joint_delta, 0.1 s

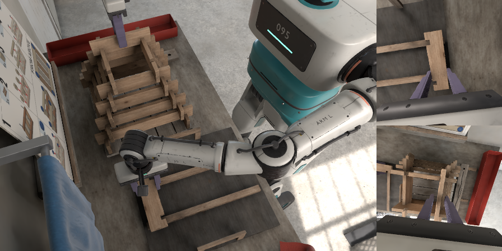R joints 133 46 -124 89 -62 91 42, 480 -303 1091, 0 -1 -100, -14 -99 1, 34. L joints 82 4 -91 45 85 -83 -59, 594 63 848, 0 0 -100, 98 -18 0, 49. Torso joints 365. Base. Camera 658 411 1709, -27 -47 -84, -87 49 1

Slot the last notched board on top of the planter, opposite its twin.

R512490511478511527493500 L533511519527508460502490 B500500500
